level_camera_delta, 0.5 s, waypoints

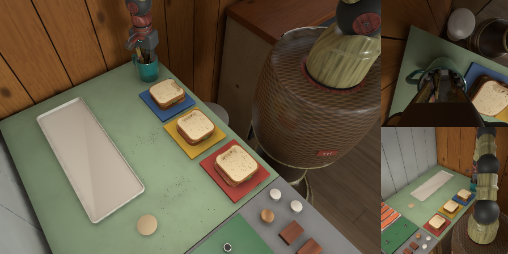R -166 722 816, -1 100 0, 89 1 -46, 23. Base. Camera 759, 0 80 59, 100 0 0

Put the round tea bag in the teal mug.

R500418500500500500500 B500500500
